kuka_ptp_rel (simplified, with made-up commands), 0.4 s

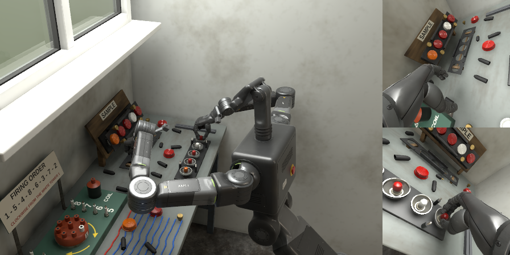R joints 99 83 -96 127 -118 52 -140, 458 -315 50, 7 1 -100, 97 22 7, 12, tips 14 32 124, 24 58 125, 3 60 125, -10 43 56, -22 42 50. L joints 102 44 -78 106 76 -72 33, 539 121 155, 0 0 -100, -87 50 0, 74, tips 15 -2 124, 24 -91 125, 6 -91 125, -10 -40 66, -21 -39 60. Torso joints 190. Base. Camera -294 1261 1132, 39 -77 -51, -88 -47 2

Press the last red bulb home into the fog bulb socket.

R: PTP_REL {A1 2.67, A2 -3.22, A3 3.15, A4 -4.31, A5 5.00, A6 4.92, A7 -0.99}
R: GRIP(32.5)
R: SET_thumb({thumb_x 0.9, thumb_y -12.6, thumb_z 0.4})
R: SET_index({index_x 0.3, index_y 15.1, index_z 0.4})
R: SET_middle({middle_x 0.6, middle_y 12.6, middle_z 0.5})
R: SET_ring({ring_x 0.1, ring_y -1.3, ring_z 2.1})
R: SET_little({little_x 0.6, little_y -3.0, little_z 3.0})
L: PTP_REL {A1 -0.02, A2 -0.02, A3 0.00, A4 -0.08, A5 0.02, A6 0.02, A7 -0.06}
L: GRIP(74.5)
